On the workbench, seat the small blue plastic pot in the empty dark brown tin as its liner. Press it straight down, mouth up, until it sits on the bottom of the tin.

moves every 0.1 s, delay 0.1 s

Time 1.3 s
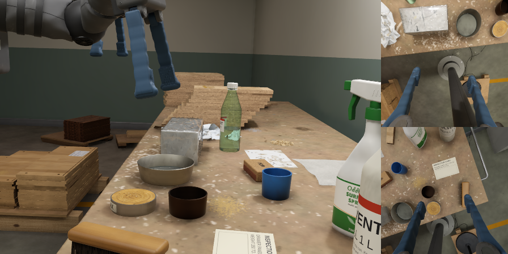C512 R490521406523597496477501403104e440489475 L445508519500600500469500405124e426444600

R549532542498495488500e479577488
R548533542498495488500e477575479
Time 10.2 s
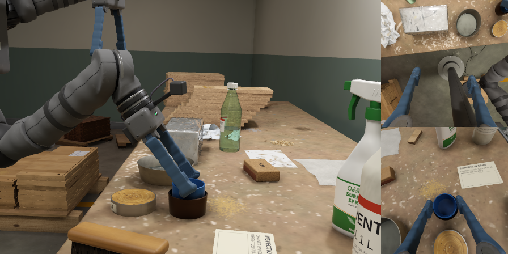C512 R502566428559581494491500400061e397557457 L444508519500600500469500405124e426444600

hold
R500504500500500501529
hold
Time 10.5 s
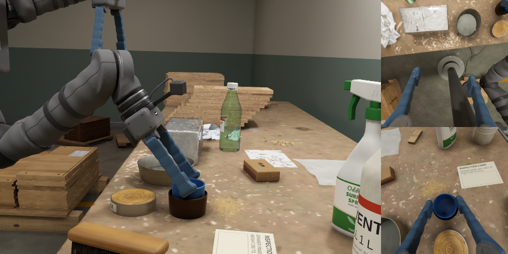C512 R502566428559581494491500400061e397557456 L444508519500600500469500405124e426444600

hold
hold
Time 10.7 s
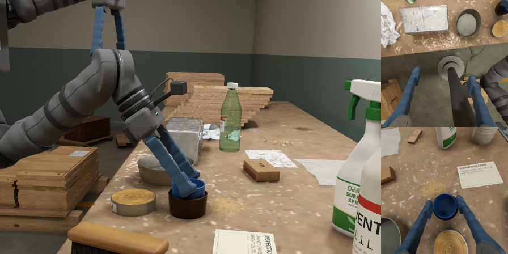C512 R502567428559581494491500400063e397557456 L444508519500600500469500405124e426444600

R500501500
hold
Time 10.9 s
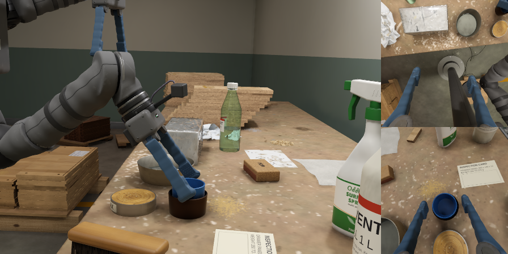C512 R502568428558581494491500400090e397557456 L445508519500600500469500405124e426444600

R499498500
R497490500
R494479501
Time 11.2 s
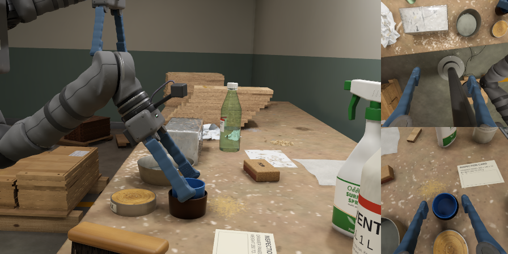C512 R502568428558581494491500400090e396557456 L445508519500600500469500405124e426444600

R487466501e505499489
R480457503e506499482
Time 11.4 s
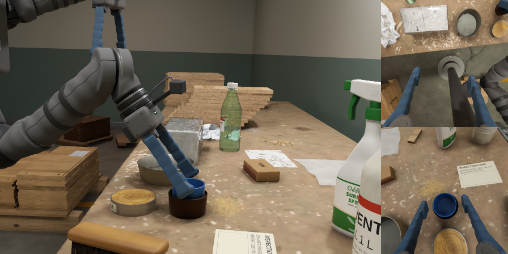C512 R501565428558581494490500400090e397557456 L445508519500600500469500405124e426444600

R472453503e505500475
R469454504e505500470
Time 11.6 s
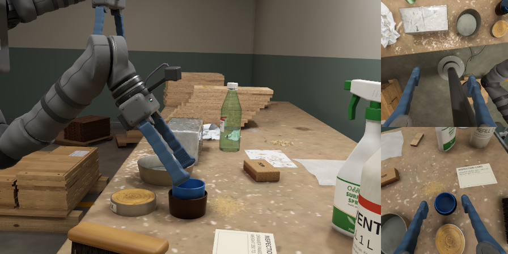C512 R498558428559581494490500400090e398557454 L445508519500600500469500405124e426444600

R471461504e504500468
R477470504e504499469
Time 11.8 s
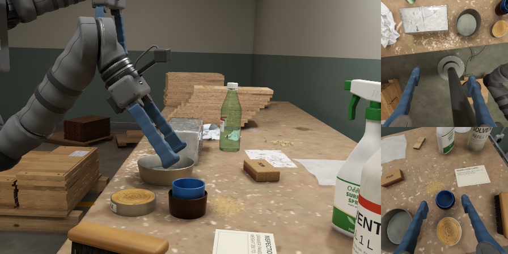C512 R492549429559581494490499400090e399557447 L445508519500600500469500405124e426444600

R486482503e503499478
Re502499487
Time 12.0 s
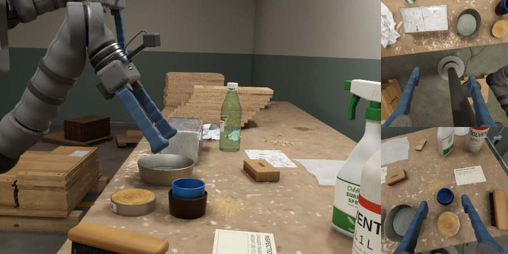C512 R488544429559581494490499400090e400557443 L445508519500600500469500405124e426444600

hold
hold
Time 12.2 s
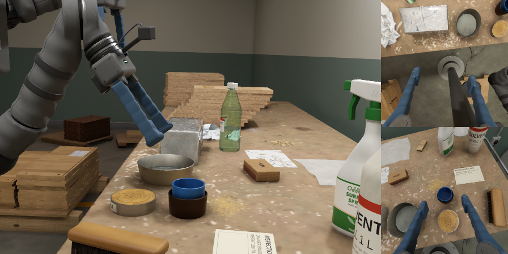C512 R487543430559581494490500400090e400557442 L445508519500600500469500405124e426444600

hold
hold
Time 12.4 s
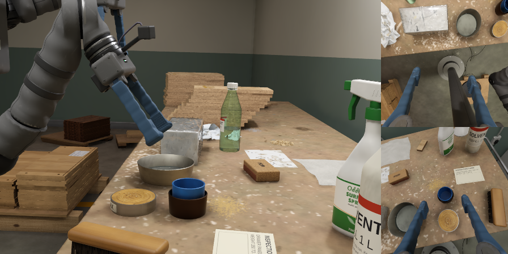C512 R487543429558581494490500400090e400557441 L445508519500600500469500405124e426444600

hold
hold
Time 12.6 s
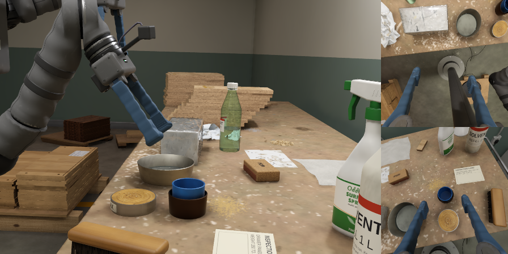C512 R487543429558581494491500400090e400557441 L445508519500600500469500405124e426444600

hold
hold
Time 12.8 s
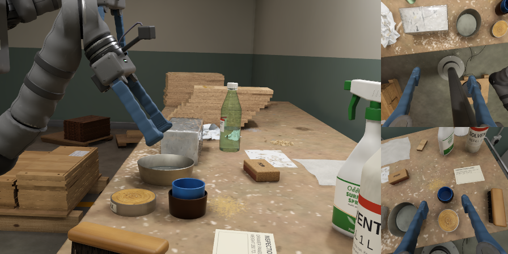C512 R487543429558581494491500400090e400557441 L445508519500600500469500405124e426444600

hold
hold
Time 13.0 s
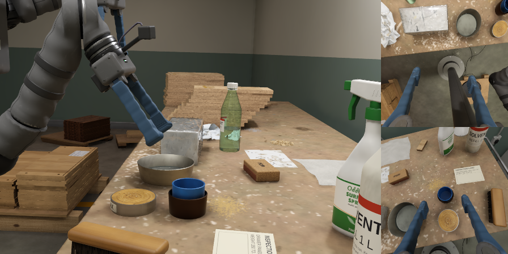C512 R487543429558581494491500400090e400557441 L445508519500600500469500405124e426444600

hold
hold
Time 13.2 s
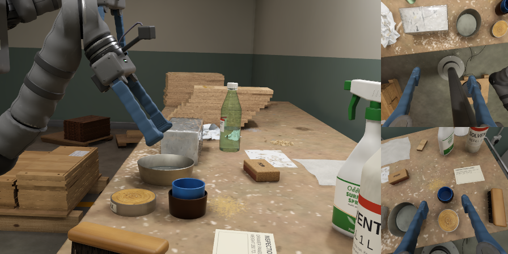C512 R487543429558581494491500400090e400557441 L445508519500600500469500405124e426444600

done
